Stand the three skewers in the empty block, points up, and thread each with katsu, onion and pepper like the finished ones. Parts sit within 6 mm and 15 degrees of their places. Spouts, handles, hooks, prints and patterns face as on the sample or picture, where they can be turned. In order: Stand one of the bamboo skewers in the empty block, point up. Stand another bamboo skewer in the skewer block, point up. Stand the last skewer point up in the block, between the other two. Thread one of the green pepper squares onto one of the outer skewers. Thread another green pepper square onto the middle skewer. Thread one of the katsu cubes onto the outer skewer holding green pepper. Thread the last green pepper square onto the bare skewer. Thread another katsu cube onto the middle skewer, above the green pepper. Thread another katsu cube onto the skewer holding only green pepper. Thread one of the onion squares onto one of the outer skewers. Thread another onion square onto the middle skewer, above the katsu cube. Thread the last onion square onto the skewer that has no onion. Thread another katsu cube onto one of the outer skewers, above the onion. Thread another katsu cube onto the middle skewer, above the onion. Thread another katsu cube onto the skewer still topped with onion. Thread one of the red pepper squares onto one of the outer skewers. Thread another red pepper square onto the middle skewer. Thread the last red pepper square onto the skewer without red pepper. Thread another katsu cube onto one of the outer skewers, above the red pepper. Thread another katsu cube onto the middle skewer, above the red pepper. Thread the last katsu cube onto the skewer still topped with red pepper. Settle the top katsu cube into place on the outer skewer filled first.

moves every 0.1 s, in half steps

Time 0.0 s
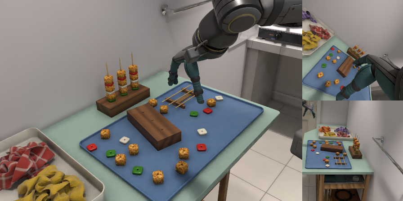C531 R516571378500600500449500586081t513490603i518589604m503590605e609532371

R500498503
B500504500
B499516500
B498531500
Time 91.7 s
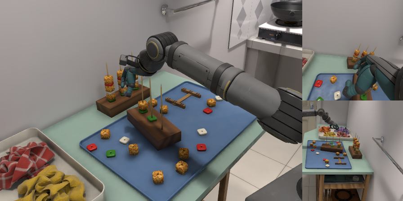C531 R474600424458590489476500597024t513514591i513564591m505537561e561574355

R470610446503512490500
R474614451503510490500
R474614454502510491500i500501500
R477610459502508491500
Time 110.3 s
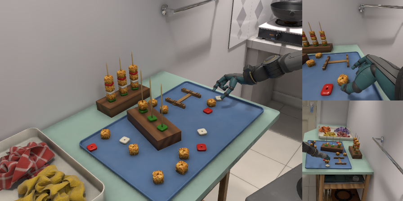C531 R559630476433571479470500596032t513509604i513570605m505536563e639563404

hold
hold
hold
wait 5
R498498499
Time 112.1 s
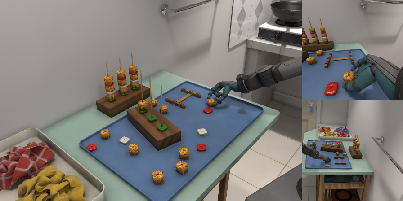C531 R553637475432570480472500596024t513514604i513565605m505536563e640568410

Rt500504500i500495500
R500502500t500504500i500495500
Rt500504500i500495500
Rt500504500i500495500
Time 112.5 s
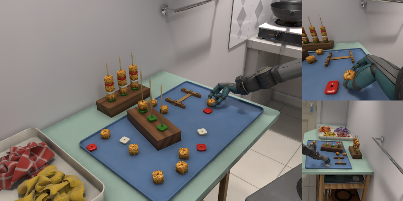C531 R552638475432570480472500596016t513519605i513558605m505536563e641568410

Rt500499500i500499500
Rt500504499i501495499m500500499
Rt500509498i501491498m500500497
Rt501513497i502488497
Ri501489497m500500497
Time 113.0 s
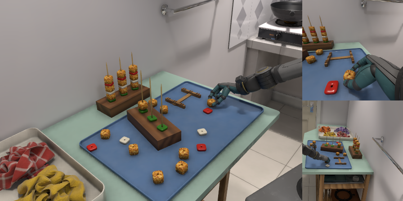C531 R552638475432570480472500596014t513520604i513556605m505537560e641568410

R499498502t501513497i501488496m500500497
R496484499i501488497
R490466497500498500500m500500497
R472444489498494499500i502489497
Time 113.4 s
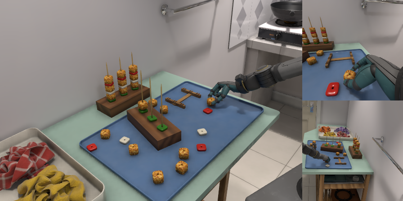C531 R552636474432571480472500596013t513520604i513556605m505537557e639566409

R453428484497490497500
R434418475497488497500m500500498
R422416468498486499500
R413418463497486500500
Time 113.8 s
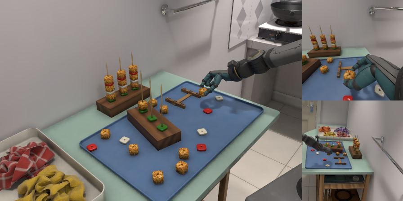C531 R541622470435571475465501594013t513520604i513555605m506537555e627557403

R410420460498486499500m500501498
R412420459498488499500
R411422456500488500500
R413424454502488501500
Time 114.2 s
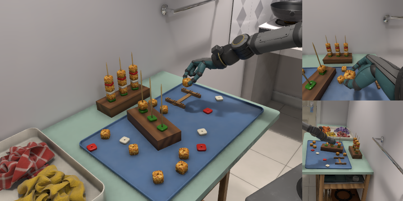C531 R525607463438572469458503591014t513520604i513555605m506538553e616552397

R413426451502490501500
R415426448502490501500
R416424447500492503500
R421428451502492504500
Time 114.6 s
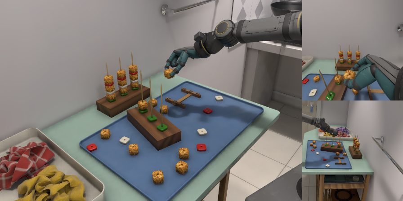C531 R511596454439572466452502588014t513520604i513555605m506538553e609551394

R428434454502492504500
R445448463
R461462475500496503500
R479480487
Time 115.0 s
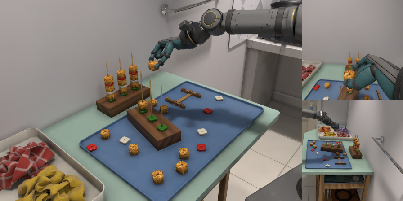C531 R498584446440571464448500586014t513520604i513555605m506538553e604551394

hold
hold
hold
hold
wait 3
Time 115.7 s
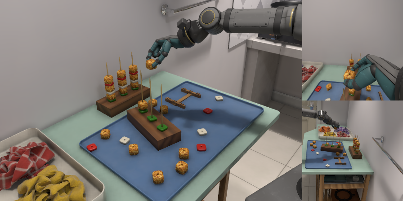C531 R497583445439570463448500585014t513520604i513555605m506538553e604551395

R499502492t502514497i502486496
R497504482t502519495i502482494
R494508474t502520494i503481493
R494510474t502521494i503480493
